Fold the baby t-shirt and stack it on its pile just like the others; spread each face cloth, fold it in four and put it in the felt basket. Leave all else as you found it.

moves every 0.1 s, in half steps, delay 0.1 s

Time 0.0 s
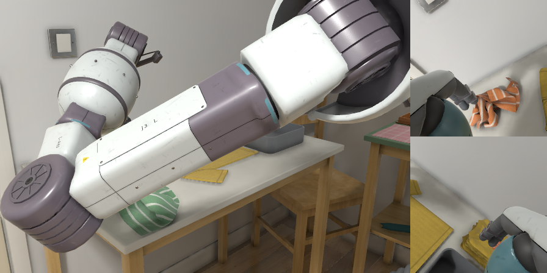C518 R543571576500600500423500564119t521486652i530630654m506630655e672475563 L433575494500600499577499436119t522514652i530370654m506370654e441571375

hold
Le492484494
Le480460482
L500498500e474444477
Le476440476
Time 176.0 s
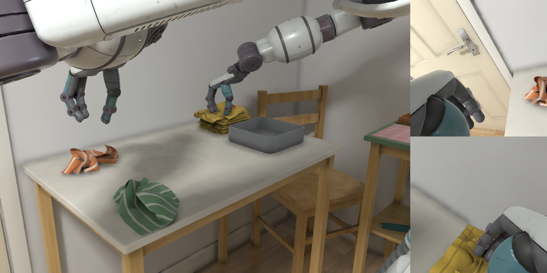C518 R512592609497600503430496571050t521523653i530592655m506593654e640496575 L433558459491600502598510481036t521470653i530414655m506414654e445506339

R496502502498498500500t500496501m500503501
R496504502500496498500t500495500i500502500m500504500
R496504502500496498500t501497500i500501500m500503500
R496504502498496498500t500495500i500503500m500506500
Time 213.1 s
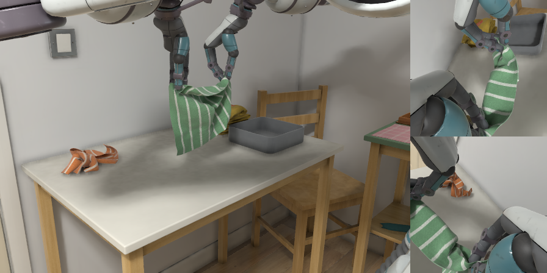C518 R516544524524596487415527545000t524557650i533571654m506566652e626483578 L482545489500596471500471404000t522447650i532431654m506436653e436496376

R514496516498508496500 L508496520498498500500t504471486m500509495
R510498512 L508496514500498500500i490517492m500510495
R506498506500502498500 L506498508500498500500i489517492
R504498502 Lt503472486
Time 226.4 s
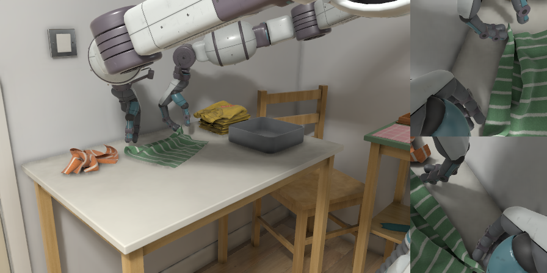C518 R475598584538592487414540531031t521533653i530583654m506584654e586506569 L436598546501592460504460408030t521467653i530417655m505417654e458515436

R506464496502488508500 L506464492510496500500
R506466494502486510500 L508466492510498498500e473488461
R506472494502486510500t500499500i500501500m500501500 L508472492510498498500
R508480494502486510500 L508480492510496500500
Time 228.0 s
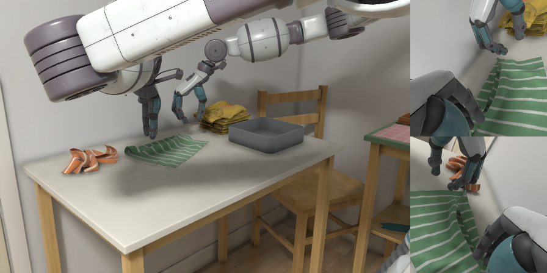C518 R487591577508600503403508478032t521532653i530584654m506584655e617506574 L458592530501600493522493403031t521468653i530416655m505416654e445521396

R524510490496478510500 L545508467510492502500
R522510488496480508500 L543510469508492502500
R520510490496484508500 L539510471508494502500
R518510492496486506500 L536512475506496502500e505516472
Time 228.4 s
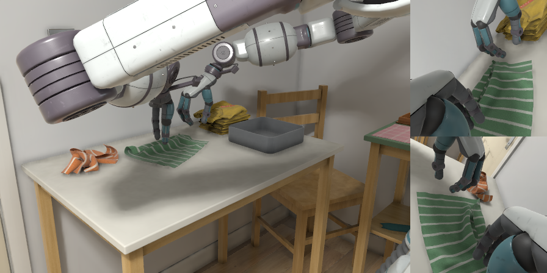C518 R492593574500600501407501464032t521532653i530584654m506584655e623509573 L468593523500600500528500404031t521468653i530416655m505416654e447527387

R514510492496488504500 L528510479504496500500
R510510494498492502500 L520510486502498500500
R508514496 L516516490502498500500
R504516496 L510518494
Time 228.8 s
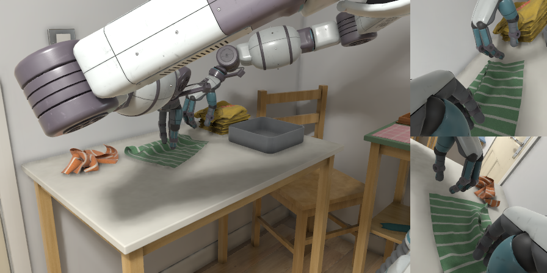C518 R494595573498600500409498458032t521532653i530584654m506584655e625511573 L472596520499600503530503405031t521468653i530416655m505416654e448530383

R504524496e498504498 L508522494
R502528498e496506498 L506528494
R502528498e496510496 L506530496
R504532498e496514496 L506532496
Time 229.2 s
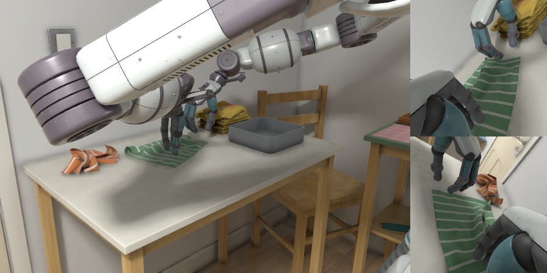C518 R495601572498600499409498458032t521532653i530584654m506584655e624513572 L474601519499600503530503405031t521468653i530416655m505416654e449533382

R502526500e498512496 L502524498
R502520500e498510498 L502520498
R500512498e498504498 L500510500
hold
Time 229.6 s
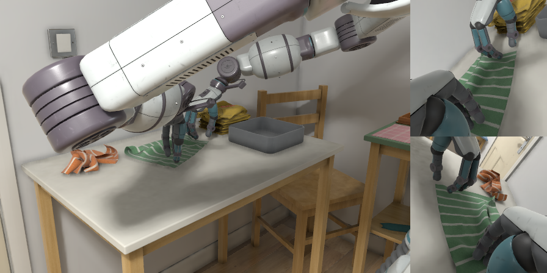C518 R495605572498600499409498458032t521532653i530584654m506584655e624515571 L474606518499600503530503405031t521468653i530416655m505416654e450535382

hold
L502502498
hold
hold
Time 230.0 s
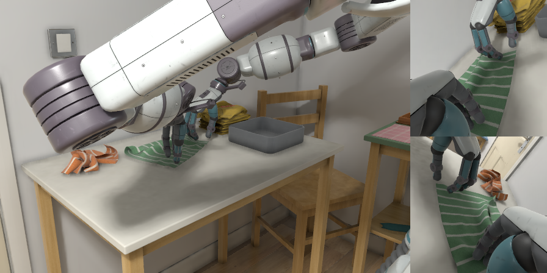C518 R495605572498600500409498458032t521532653i530584654m506584655e623515571 L474605518499600503530503405031t521468653i530416655m505416654e450535382

hold
R500498500
hold
hold
hold
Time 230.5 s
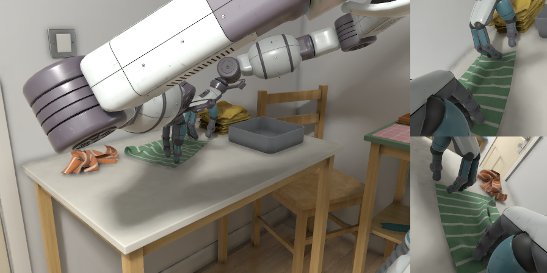C518 R495605572498600500409498458032t521532653i530584654m506584655e624515571 L474605518499600503530503405031t521468653i530416655m505416654e450535382

R500502500
R500506500 L500506502
R500512500 L500512502
R498518502 L500516502
R498520502 L498518504
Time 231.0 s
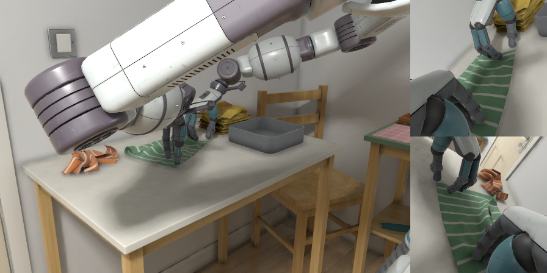C518 R495607572498600499409498458032t521532653i530584654m506584655e623516571 L474607519499600503530503405031t521468653i530416655m505416654e451536382

R500518500 L498518504
R500516498 L498514502
L498512500
L500510500
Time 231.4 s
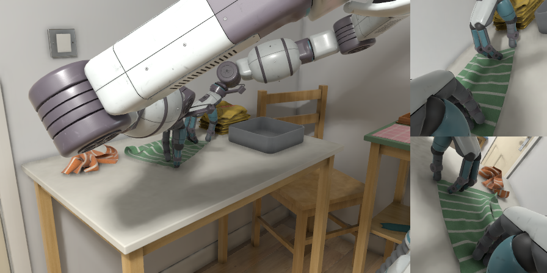C518 R495609572498600500409498458032t520532653i530584654m506584655e622517570 L474609519499600503530503405031t521468653i530416655m505416654e452537383

R500510500 L498508500
R500508500t502500501 L498506502t501502501
hold
R500506500498498502500t502499501 L500504502
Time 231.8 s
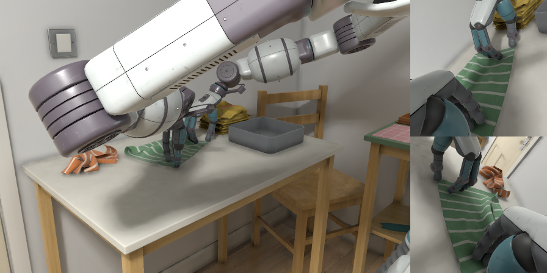C518 R495609572499600500409499458032t521532653i530584654m506584655e622517571 L474609519500600502530502405031t521468653i530416655m505416654e452537383

hold
hold
Rt501501500i500499500m500498500 Lt500499500i500501500m500501500
Rt501503500m500499500 Lt500497500i500502500
R500506498t501508498i500496499m500498499 L498504500t501493499i500504499m500502500
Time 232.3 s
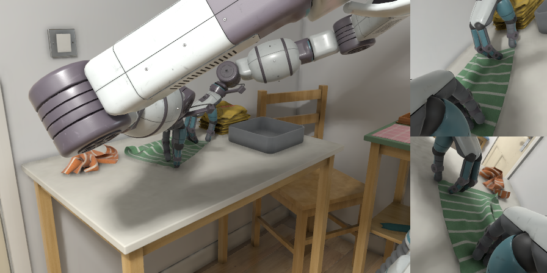C518 R495609572498600500410498457031t521532653i530584654m506583654e622517570 L474609519499600503530503405030t521468653i530417655m505417654e452537383

Rt501512498i500494499m500497499 Lt501489497i500507498m500503499
Rt501513497i500493499m500496499 L498504502t500499500i500501500m500501500
R498504500t501516496i500491498m500495499 Lt500502501i500498501
Ri500492498m500495499 L500502502t500498500i500500501m500501500
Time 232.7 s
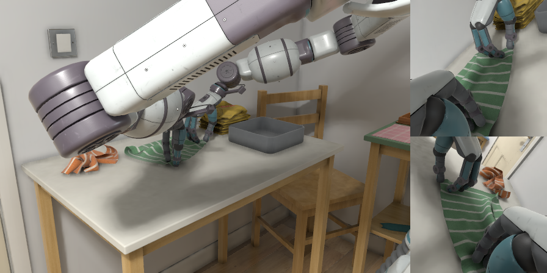C518 R495610572498600499410498457011t522546651i530576653m506579653e622517570 L474609520499600503530503405022t522462652i530420654m505418654e452537383

R498502498t500505499i500496499 L500504502t501490497i500507498m501503499
R498504498t500497501i500501500m500499500 L500506500t500503501i499500500m500501501
R500506500t499494503i500503502m500500501 Li500498501m500500501
R500506502t499493502i500504501m500501501 Lt499511503
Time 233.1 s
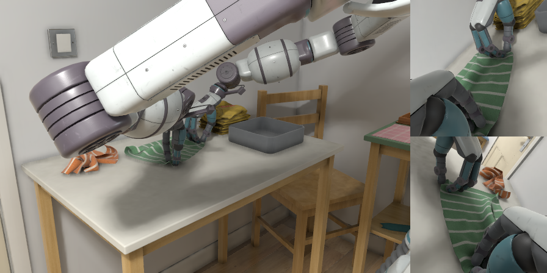C518 R494610572498600499410497457005t522550650i530573652m506576653e622518570 L474610520499600503530503405018t522459652i529421654m506419654e452537383

R502508500t499493502i500503501 L500506500t499510502
Ri500502501 Lt499505501i500501500m500502500
R500508500t500493502i500502501m500501501
Rt499491503i500504502 L500508500t500502501i500503500
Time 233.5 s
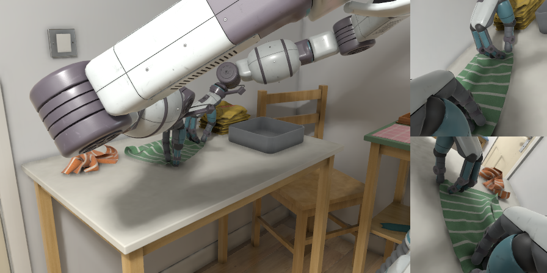C518 R494610571497600499410497458008t522547651i530574653m506576653e622518570 L474609520499600503530503405021t522462653i530420655m506421655e452537383

Rt499491503i500503502 Lt500499500i500503499
R500508502t499490503m500501501 Lt501492498i500507498m500503499
R502508502t500490503i500502501 L498506502t501485496i500511497m500506498
R502508502t500494502i500500501m500499501 Lt502483495i500511497m500506498
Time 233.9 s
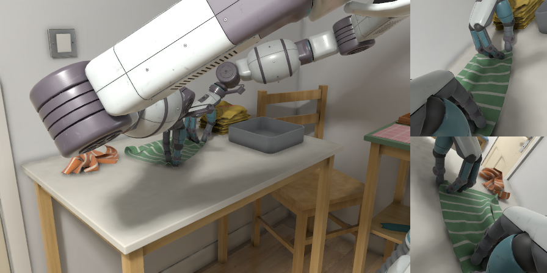C518 R494609571497600499410497457013t521543652i530576655m506577654e622518570 L474610520499600503530503405010t522456651i530428653m506424654e452537383

R502508502t500499501i500498500m500499500 Lt502481494i499512496m500507498
R502508502t500504499i500494498m500498499 Lt501489496i499507497
R502506502t500506499i500493498m500497499 L500502502t501492497i500506498
Rt500503499i500496499m500498499 L500504502t501496499i500504499m500500501
